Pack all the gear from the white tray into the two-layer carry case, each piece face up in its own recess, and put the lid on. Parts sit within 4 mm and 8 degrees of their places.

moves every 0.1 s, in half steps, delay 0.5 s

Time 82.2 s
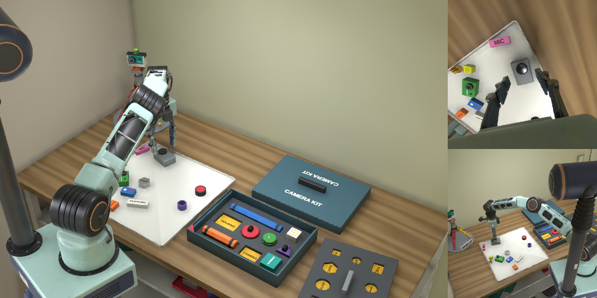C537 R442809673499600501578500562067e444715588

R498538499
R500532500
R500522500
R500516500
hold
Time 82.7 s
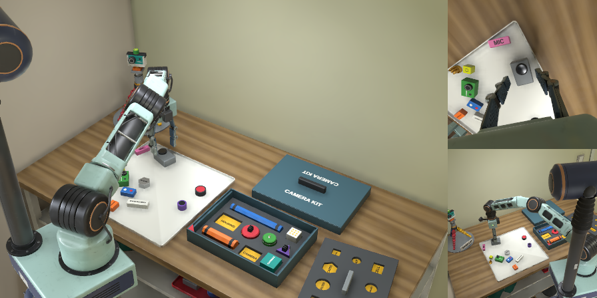C537 R442811673499600501578500562067e444716588

hold
R500498500501500498474
R500500500
hold
hold
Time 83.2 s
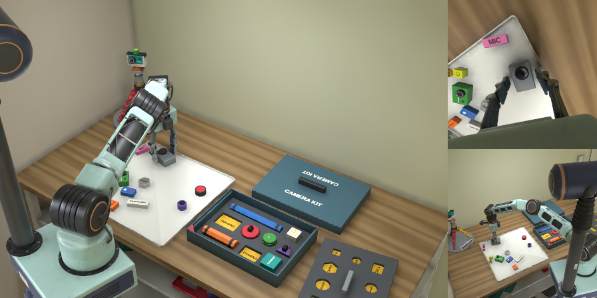C537 R442818673499600501578500562067e444720589

hold
hold
hold
hold
R500472500
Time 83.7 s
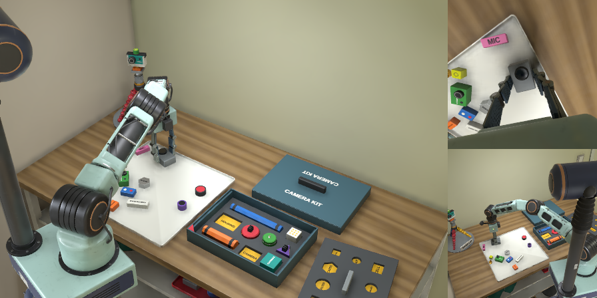C537 R442817673500600502578499562051e444719589

R502442497499498502500
R515420481
R530420460500496500500
R546440435500494500500
R559466417497492501500e560428437
R565484411497490501500e560440432
R565492411499492502500
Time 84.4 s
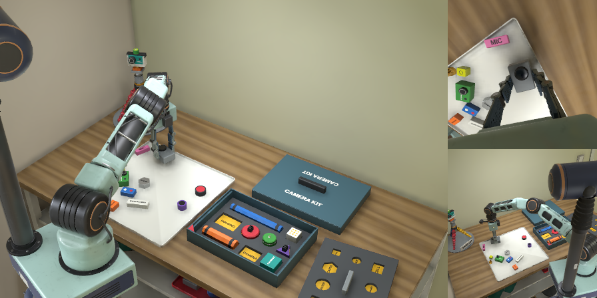C537 R442809672499600502578499563051e446712586

R564496408500492500500
R564498408498492499500
R564500408497492501500
R564500408497490501500
R564498408500490500500
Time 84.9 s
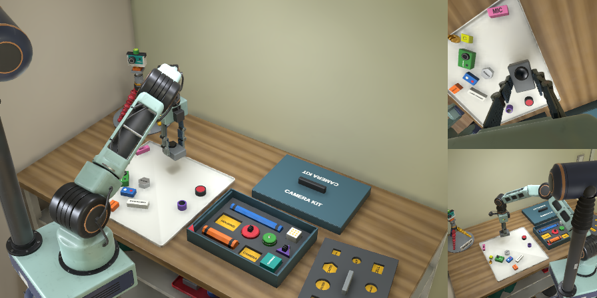C537 R457798652500600502573498568051e461691569

R564498408500492500500e531474429
R563498410498492499500e528480430
R563500410498492499500e521482432
R564500408500492500500
R563504410500492500500
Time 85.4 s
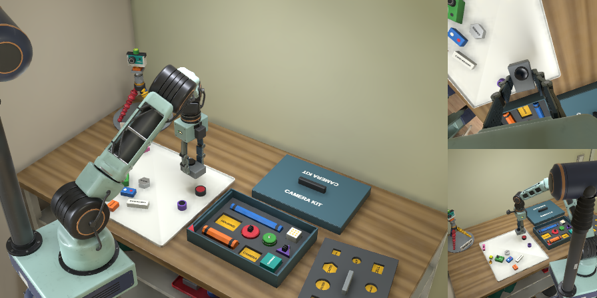C537 R475798627500600502567498574051e470680550

R555518422498494499500
R545530436498496499500
R527536463
R510534485
R499520497
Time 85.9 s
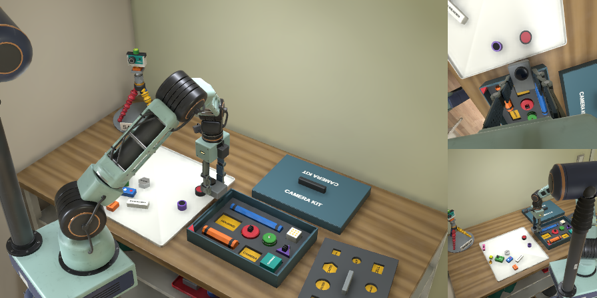C537 R493798602501600503561497579051e476675530

R497506501
hold
hold
hold
R498516499499498502500
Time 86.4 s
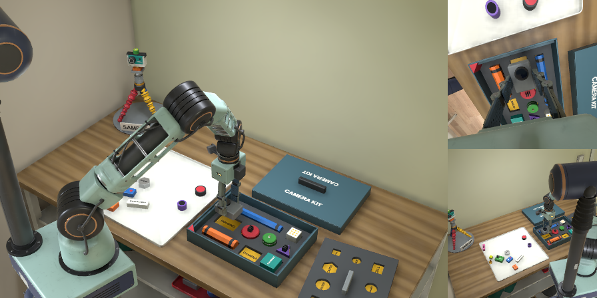C537 R501806590501600502559497581051e480678527

R498532499
R498536499
R498530499
R498526499
R500520500
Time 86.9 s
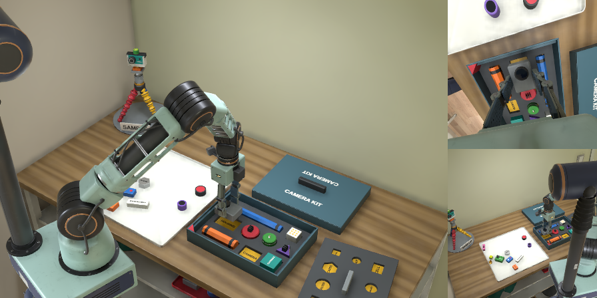C537 R501808590501600502558498581051e480679527

R500514500
R500508500
R500504500
hold
hold
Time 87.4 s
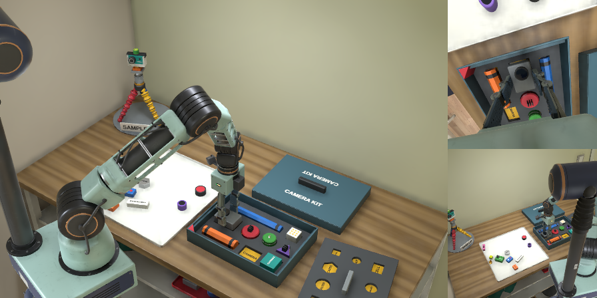C537 R500816590501600502558498582051e483683530

R500500500500500500511
hold
hold
hold
hold
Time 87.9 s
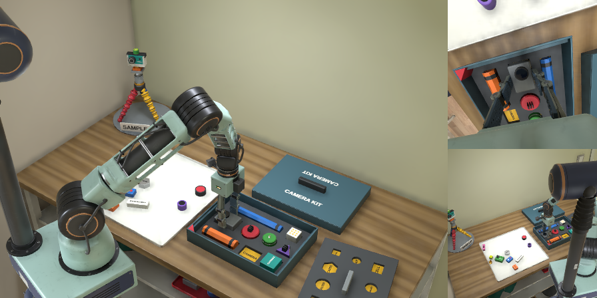C537 R500817590501600502558498581051e483684531

hold
R500476500
R498450503
R477438513500506500500
R452440528500512500495
R430458542498518499500
R418476551499524502500e464480539
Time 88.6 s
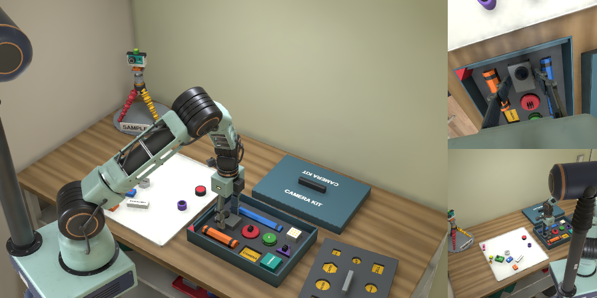C537 R500817590501600502558498581062e483683530

R412490552499524502500e468490544
R412496552499524502500
R411498553499524502500
R414498553500524500500
R411498553500524500500
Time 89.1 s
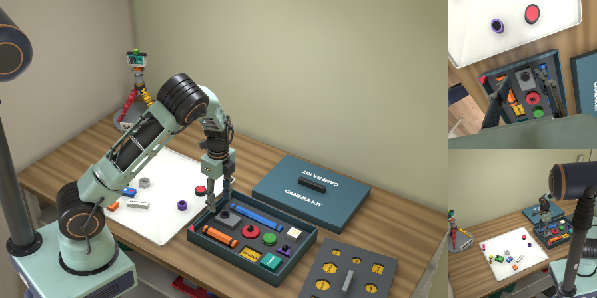C537 R488803597501600502566498575057e473674534

R411498553502524501500
R412500552502524501500
R412500552500524500500
R412498552499524502500
R412498552502524501500
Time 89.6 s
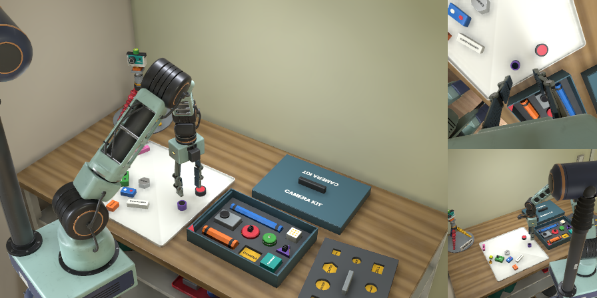C537 R464802611501600501582499557057e462672548

R412498552502524501500
R411500553502524501500
R414502553500524500500e457522543
R416504549500522500500
R424514545502516501500
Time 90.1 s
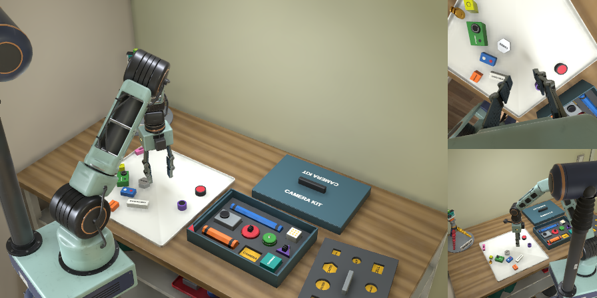C537 R439801626500600501593500536057e449674562

R439526534502510501500
R468530519
R490530508
R499518502
hold
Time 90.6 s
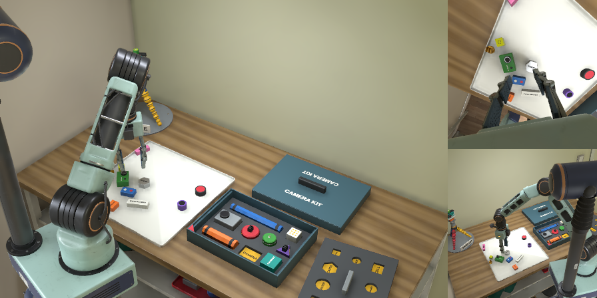C537 R415802640500600501599500515057e436681574

hold
R501500498
hold
hold
hold
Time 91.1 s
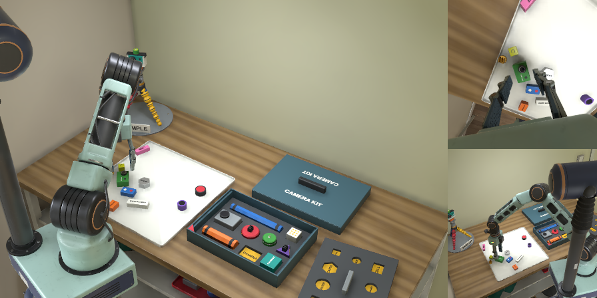C537 R409808644499600501599500512057e433685578

R498518499
R498536496
R498540496
R498532499501498498500
R500524500
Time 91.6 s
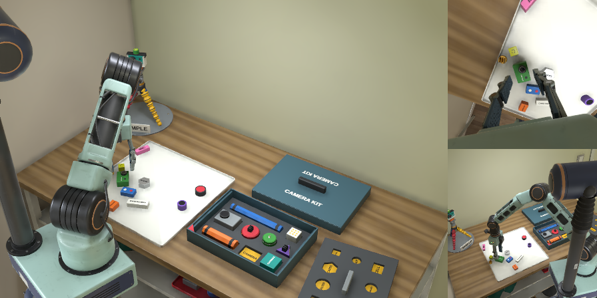C537 R409808643499600501599501512057e433685578

R500516500
R503508499
hold
hold
R500500500500500500473
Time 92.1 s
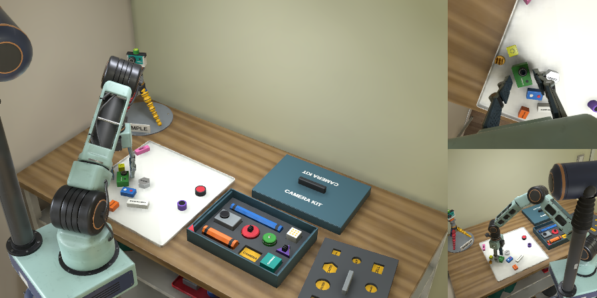C537 R408817643500600501599500513057e432689581

hold
hold
hold
hold
hold
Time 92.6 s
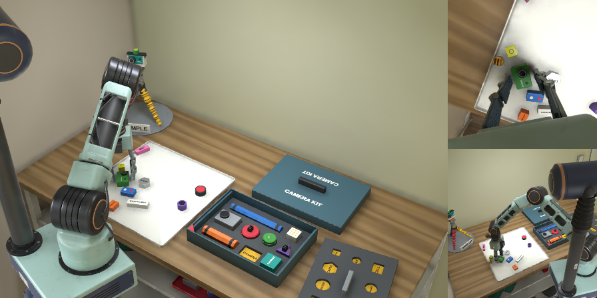C537 R409818643500600502599500513056e432690581

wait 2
R499476502
R501448498
R513426487500498500500
R530420477499492502500
R552438458499488502500
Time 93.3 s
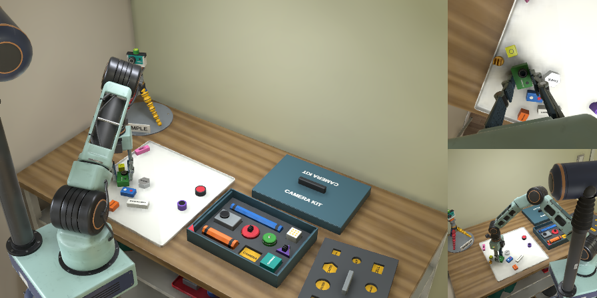C537 R409818643500600502599500513040e432690581

R570462443497484501500
R580480435498482499500e551466445
R581490434500482500500e551472445
R581498434499482502500
R580498436497482501500
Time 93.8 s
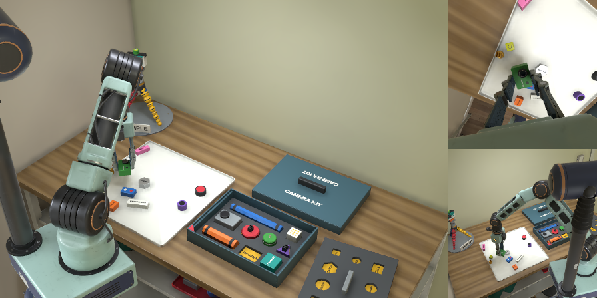C537 R415801638500600502598500518040e437678571

R581500434498482499500
R581500434498482499500
R581498434498482499500
R580498436500482500500
R580500436500482500500
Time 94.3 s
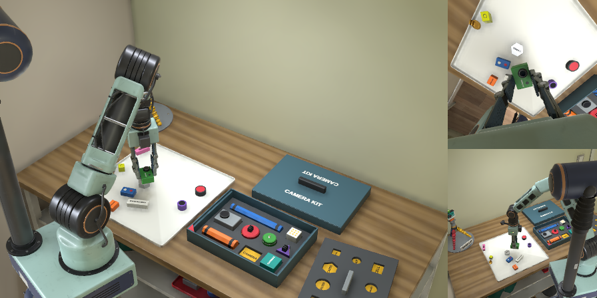C537 R437798620499600502594500535040e450669555

R580500436498482499500
R581500434498482499500
R581500434500482500500
R581500434500482500500
R580500436498482499500
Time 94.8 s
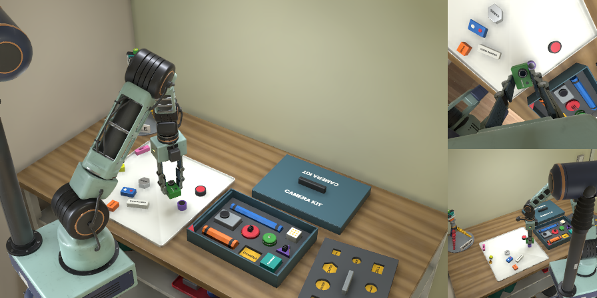C537 R460798601500600502586499551040e459665540

R580500436499482497500e526506443
R581498434501482498500
R581498434500482500500
R580502436500482500500
R581504434498482499500
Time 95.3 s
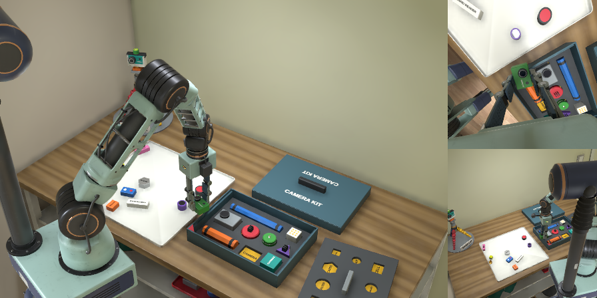C537 R482798583500600501576499565040e467665525

R578508434499484497500
R567520444501488498500
R552530458500492500500
R530534477
R510532492
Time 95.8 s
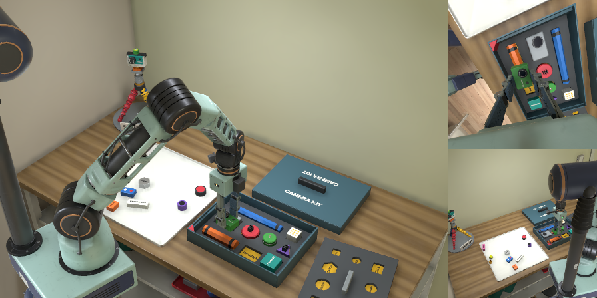C537 R505799565500600501563499578040e474668509

R500520500499500497500
hold
hold
hold
hold
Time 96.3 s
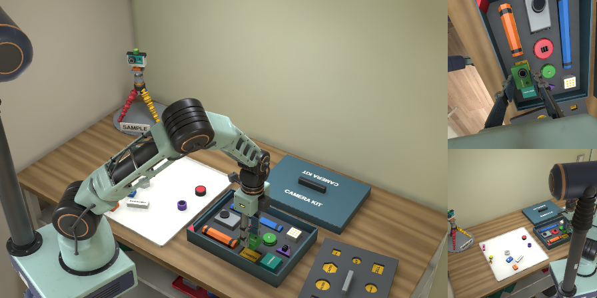C537 R517806555500600502558499581040e481675503

R502516501
R504532501
R503536499498502499500
R502530501
R500526500501500498500
R500522500
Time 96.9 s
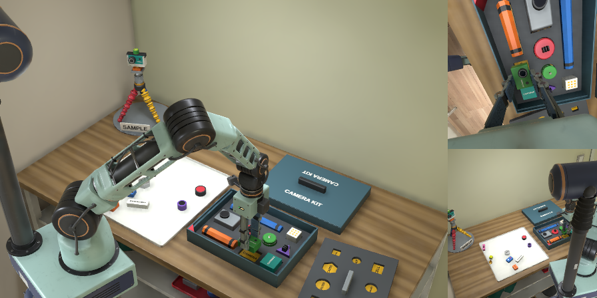C537 R517807556501600501558498581040e482676505

R500514500
R500508500
R500504500
hold
hold
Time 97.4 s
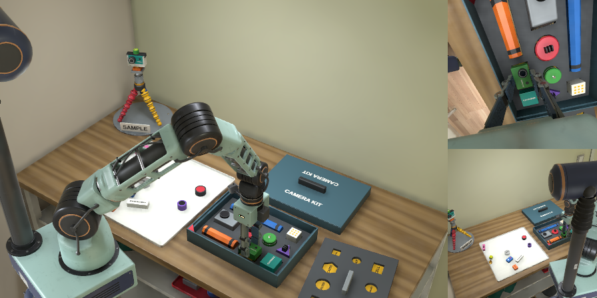C537 R517816556501600501559498581040e485680507

R500500500500500500511
hold
hold
hold
hold
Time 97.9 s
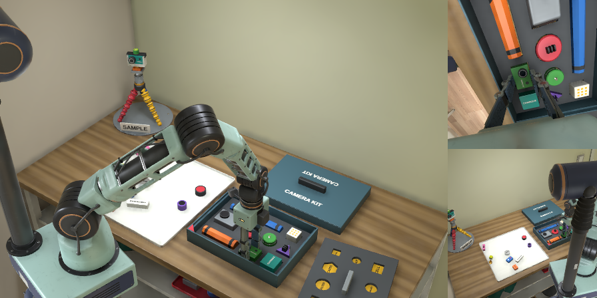C537 R517818556501600501559498581040e486681508

hold
R500474500
R504448498
R521436490500498500500
R544438481499496502540
R569456469499494502540
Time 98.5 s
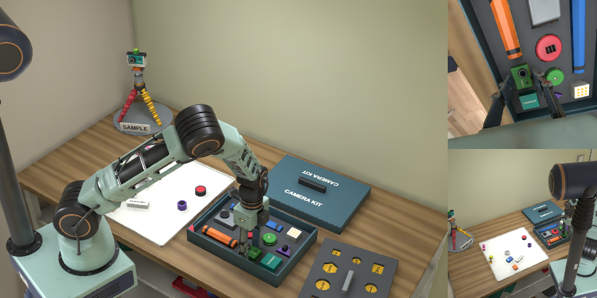C537 R517818556501600501559498581051e486681508

R586480462500492500540e524530461
R594496457500492500540e532544464
R595500456500492500529e531546475
R594500457500492500500
R597498457500492500500
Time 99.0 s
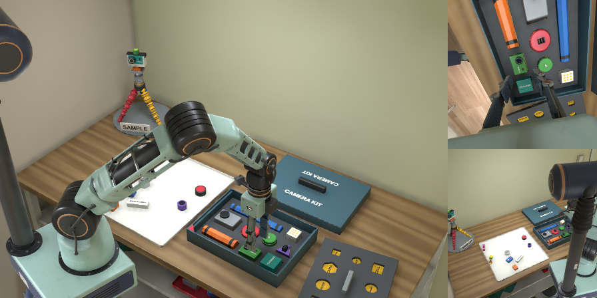C537 R526803552501600501556499583063e482677501

R596500458499492497500
R597500457499490497500
R594502457498490499500
R595504460498492499500
R587506464499494497500
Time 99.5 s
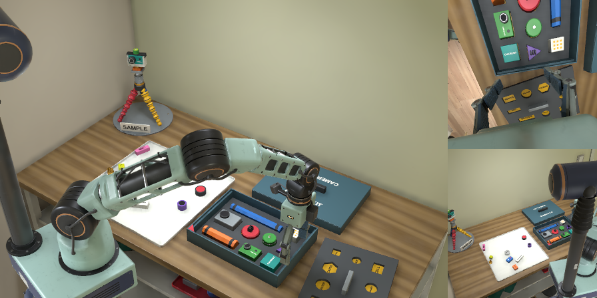C537 R553802540500600501550499587105e491690494

R571510470499496497500
R542520480
R519526493
R506516499
hold
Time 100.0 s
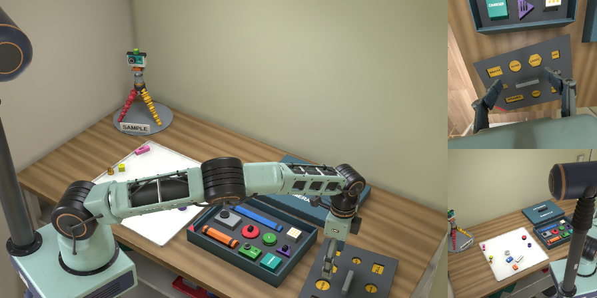C537 R578802528499600501542499591105e500709497

hold
hold
hold
R504520501499500497500
R506540502
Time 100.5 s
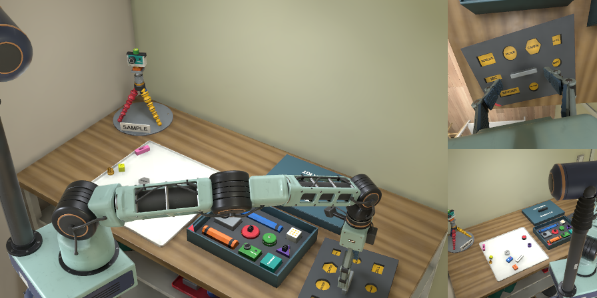C537 R584806526500600501542499591105e502718500

R503548502
R502540501
R500528500
R500520500
hold
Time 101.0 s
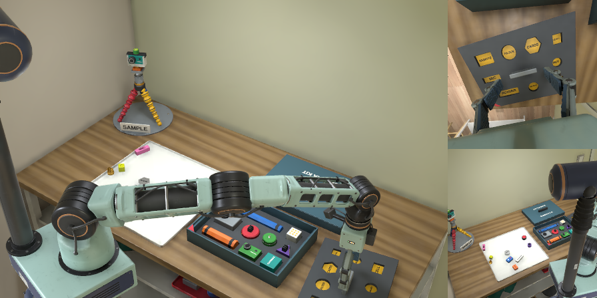C537 R585811526501600500542499591105e503720500

R500504500
hold
R500500500500500500463
hold
hold
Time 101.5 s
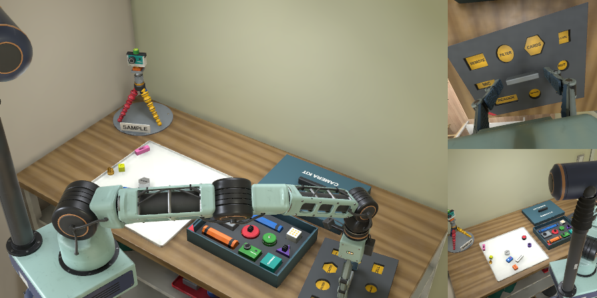C537 R585818526502600500542499591105e503724501

hold
hold
hold
hold
hold
R500474500
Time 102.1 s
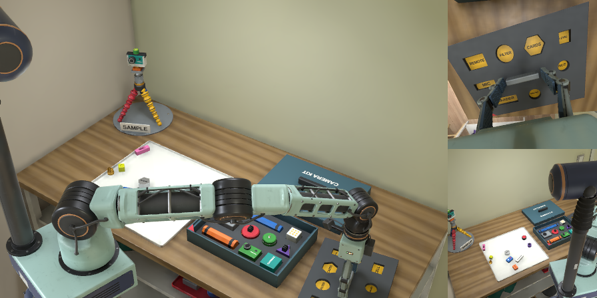C537 R585818526502600500542499591079e503724501

R499444502
R490418508
R473416518e483432482
R448436537500502500500
R427464552502506501500
R428486550501518503500
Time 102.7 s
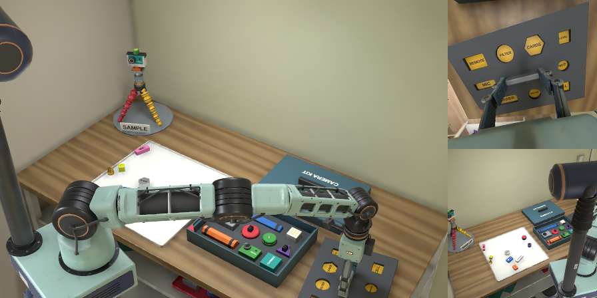C537 R585814526502600500542499591079e503720501

R444494540501530503500
R457498531501536503500
R462498528500538500500
R462498528500538500500
R462498528499538502500
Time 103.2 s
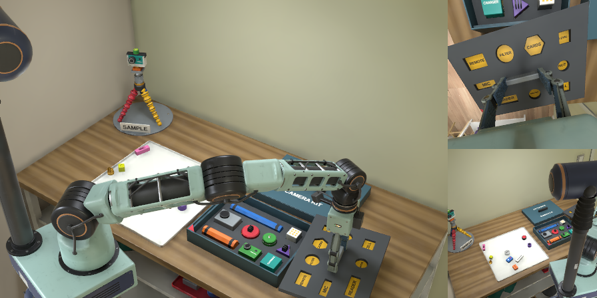C537 R572798535503600500545498589079e496700497

R464498529499538502500
R463500526500538500500
R462498528500538500500
R463498526500536500500
R462500528502536501500
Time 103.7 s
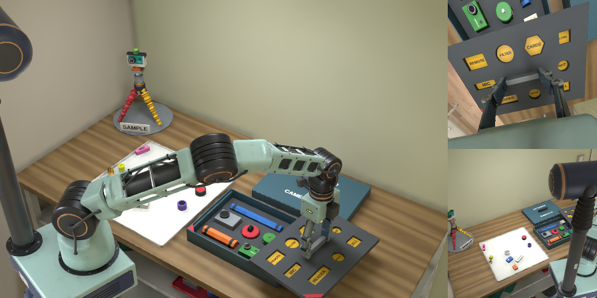C537 R560798544502600500573499568079e492691501

R462498528501538503500
R462498528499538502500e486484517
R463498526500536500500
R463500526500536500500
R463498526500538500500
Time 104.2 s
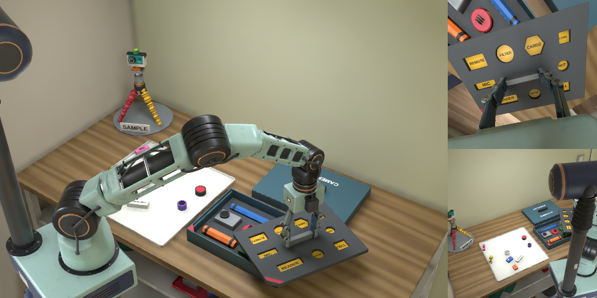C537 R550798551502600500593499538079e488684507

R464500529500538500500
R465498527500536500500
R463498526500536500500
R463498526500538500500
R462500528500538500500
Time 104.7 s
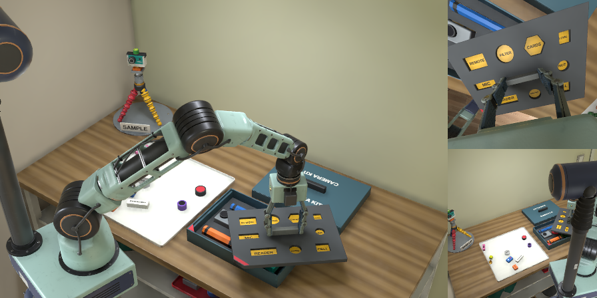C537 R540798559501600500600499502079e483679513

R462500528502536501500
R458502530502536501500
R458506530500534500500
R468516522499520502500
R485522512
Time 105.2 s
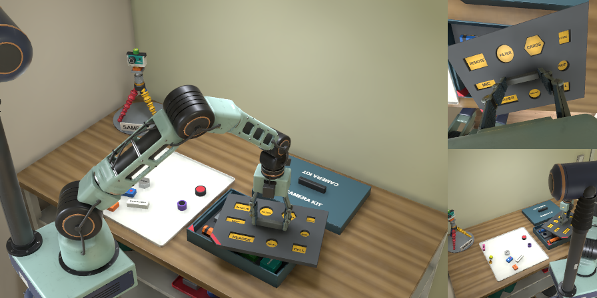C537 R529798566501600500594499466079e478674520

R495516504500500500500
hold
hold
hold
hold
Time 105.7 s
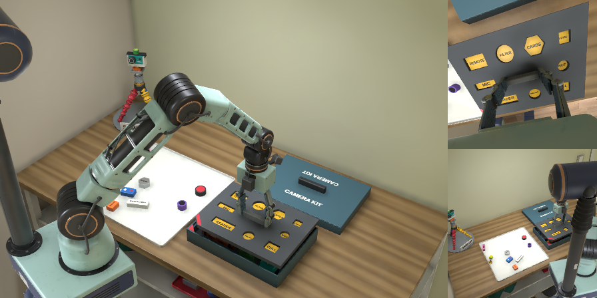C537 R520801573500600500581500442079e475673526

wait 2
R496506499501500503500
R493514500498500506500
R494514501
R499508502499500502500
R503504499
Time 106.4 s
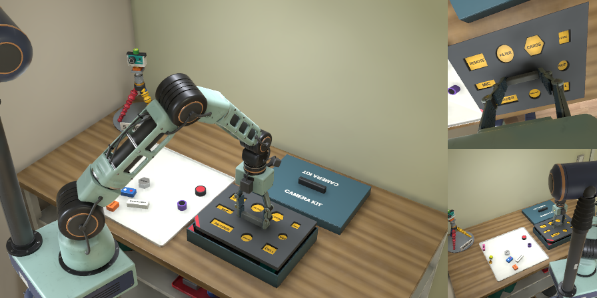C537 R519802573500600500582500442079e475673527

R506502499
R504502501
R502504501501500498500
R500508500502500497500
R498510499501500496500
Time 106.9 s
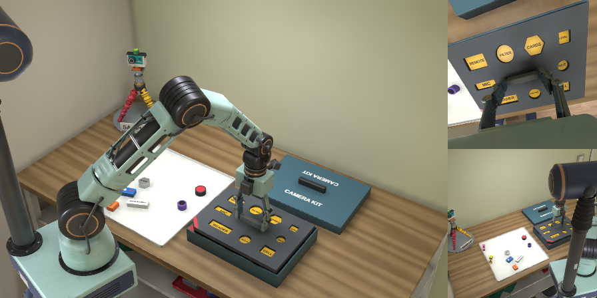C537 R518805574498600499581502442079e477675527

R498508499
R497506501501500498500
hold
hold
hold
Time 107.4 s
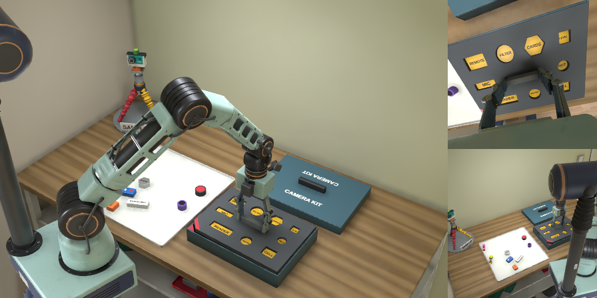C537 R519807573499600500581501442079e477676528

R500502500500500500512
hold
hold
hold
hold
hold
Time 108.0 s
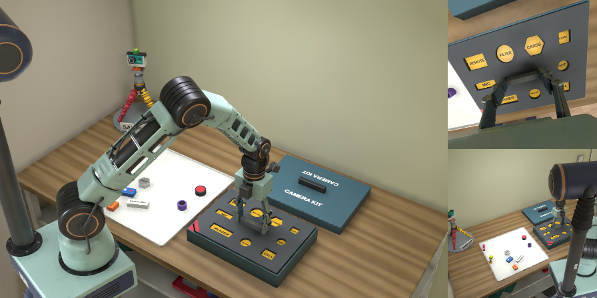C537 R519808574500600500581500442079e477676528

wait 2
R497472501
R491448503500498500473
R459448521500496500500
R428462538500494500500
R409478549500492500500
R403492551500492500500e467480521
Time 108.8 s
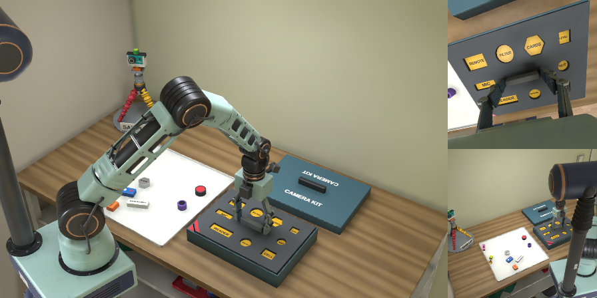C537 R519807573500600500581500442091e476674528

R404500549499490502500e472486524
R406504550501490503500
R406506550502492501500
R403506551502492501500
R404504549500490500500
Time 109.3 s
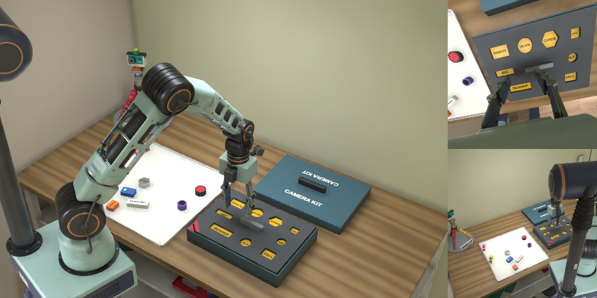C537 R502797582501600500584499446064e465666531

R404504549500490500500
R406506550502490501500
R406506550502490501500
R404506549501490503500
R403504551499490502500
